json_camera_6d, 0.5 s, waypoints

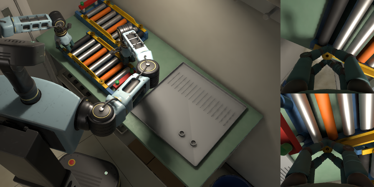R -69 -173 1501, 0 53 85, -47 -75 46, 0, tips 19 -3 130, 19 3 130, -19 4 129, -19 -2 129. L -401 -236 1539, -1 53 85, 94 30 -18, 0, tips 19 5 128, 19 -4 129, -19 -4 130, -19 2 129. Base. Camera 1264, 0 -53 -85
{"right": {"position": [-0.069, -0.173, 1.501], "rotation": [-0.880, 0.403, -0.251, -0.475, -0.749, 0.462], "gripper": 0.000, "thumb": [0.019, -0.003, 0.130], "index": [0.019, 0.003, 0.130], "middle": [-0.019, 0.004, 0.129], "ring": [-0.019, -0.002, 0.129]}, "left": {"position": [-0.401, -0.236, 1.539], "rotation": [0.346, -0.795, 0.498, 0.938, 0.297, -0.176], "gripper": 0.000, "thumb": [0.019, 0.005, 0.128], "index": [0.019, -0.004, 0.129], "middle": [-0.019, -0.004, 0.130], "ring": [-0.019, 0.002, 0.129]}, "base": [0.000, 0.000, 0.000]}

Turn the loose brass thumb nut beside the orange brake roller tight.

{"right": {"position": [-0.067, -0.172, 1.501], "rotation": [-0.639, -0.654, 0.405, 0.769, -0.541, 0.339], "gripper": 0.000, "thumb": [0.019, 0.005, 0.126], "index": [0.019, -0.010, 0.123], "middle": [-0.019, -0.007, 0.124], "ring": [-0.019, 0.008, 0.123]}, "left": {"position": [-0.399, -0.237, 1.539], "rotation": [0.995, 0.091, -0.051, -0.105, 0.844, -0.526], "gripper": 0.000, "thumb": [0.018, 0.001, 0.126], "index": [0.019, 0.009, 0.123], "middle": [-0.019, 0.010, 0.123], "ring": [-0.019, -0.008, 0.123]}, "base": [0.000, 0.000, 0.000]}
